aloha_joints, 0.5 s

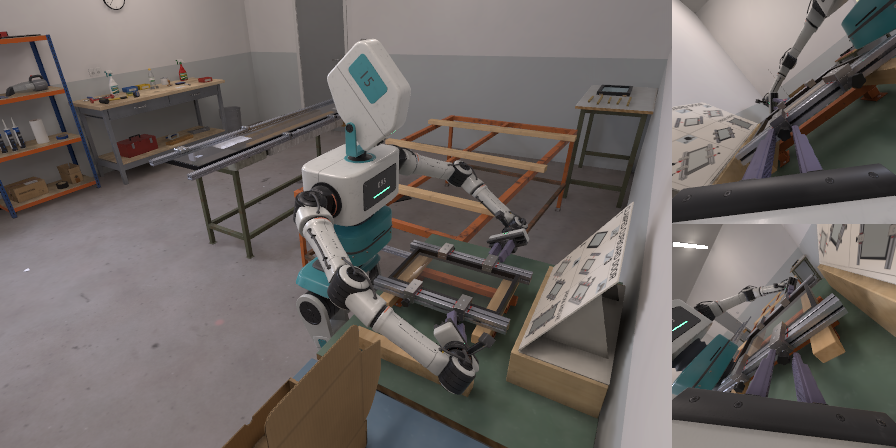R joints 75 37 -104 40 -11 100 -63, 487 -190 98, -34 90 -26, 61 1 -79, 31. L joints 59 53 -89 65 0 77 -150, 481 175 95, 1 -100 0, -87 -1 -49, 31. Torso joints 378. Base. Camera 772 -1075 880, -53 71 -47, 81 58 -5
[1.022, 0.928, -1.554, 1.142, -0.005, 1.349, -2.618, 0.24, 1.316, 0.652, -1.822, 0.704, -0.188, 1.749, -1.102, 0.24, 0.378, 0.000, 0.000, 0.000]

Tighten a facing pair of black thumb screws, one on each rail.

[1.095, 0.932, -1.672, 1.153, 0.063, 1.344, -2.156, 0.24, 1.369, 0.903, -1.750, 1.141, -0.335, 1.389, -1.437, 0.24, 0.376, 0.000, 0.000, 0.000]
